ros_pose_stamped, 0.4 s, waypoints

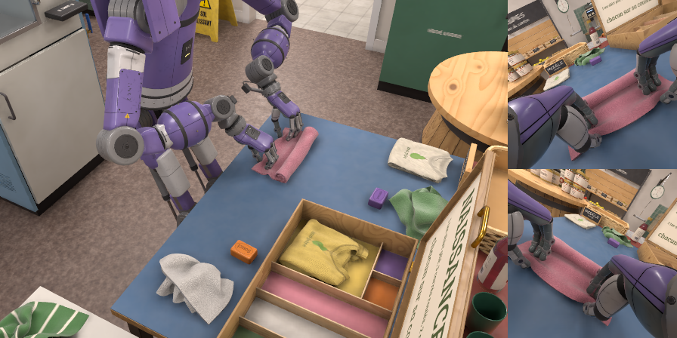R 331 -63 816, 9 16 -98, 99 8 10, 17, tips 15 31 124, 21 63 126, 4 63 125, -13 65 121. L 337 74 816, 9 -17 -98, -99 9 -10, 17, tips 15 -31 124, 21 -63 125, 4 -63 125, -12 -64 121. Base. Camera 765 -1006 1699, -33 67 -66, 89 45 0
right_pose: {position: {x: 0.3307, y: -0.0626, z: 0.8163}, orientation: {x: -0.671, y: -0.736, z: -0.089, w: 0.022}}
right_gripper: {position: 0.0165}
right_thumb: {thumb_x: 0.0152, thumb_y: 0.0314, thumb_z: 0.1243}
right_index: {index_x: 0.0212, index_y: 0.0632, index_z: 0.1255}
right_middle: {middle_x: 0.0039, middle_y: 0.0628, middle_z: 0.1247}
right_ring: {ring_x: -0.0127, ring_y: 0.0651, ring_z: 0.1212}
left_pose: {position: {x: 0.3371, y: 0.0738, z: 0.8161}, orientation: {x: 0.669, y: -0.737, z: 0.094, w: 0.025}}
left_gripper: {position: 0.0171}
left_thumb: {thumb_x: 0.0149, thumb_y: -0.0311, thumb_z: 0.1239}
left_index: {index_x: 0.0205, index_y: -0.0633, index_z: 0.1254}
left_middle: {middle_x: 0.0041, middle_y: -0.0630, middle_z: 0.1246}
left_ring: {ring_x: -0.0123, ring_y: -0.0643, ring_z: 0.1211}
base: {forward: 0.0000, left: 0.0000, turn_left: 0.000}

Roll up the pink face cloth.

right_pose: {position: {x: 0.3332, y: -0.0625, z: 0.8135}, orientation: {x: -0.671, y: -0.736, z: -0.088, w: 0.024}}
right_gripper: {position: 0.0000}
right_thumb: {thumb_x: 0.0177, thumb_y: 0.0578, thumb_z: 0.1143}
right_index: {index_x: 0.0204, index_y: 0.0474, index_z: 0.1199}
right_middle: {middle_x: 0.0040, middle_y: 0.0553, middle_z: 0.1223}
right_ring: {ring_x: -0.0127, ring_y: 0.0574, ring_z: 0.1212}
left_pose: {position: {x: 0.3399, y: 0.0733, z: 0.8138}, orientation: {x: 0.669, y: -0.737, z: 0.093, w: 0.027}}
left_gripper: {position: 0.0000}
left_thumb: {thumb_x: 0.0201, thumb_y: -0.0705, thumb_z: 0.1042}
left_index: {index_x: 0.0198, index_y: -0.0405, index_z: 0.1153}
left_middle: {middle_x: 0.0041, middle_y: -0.0511, middle_z: 0.1196}
left_ring: {ring_x: -0.0123, ring_y: -0.0585, ring_z: 0.1212}
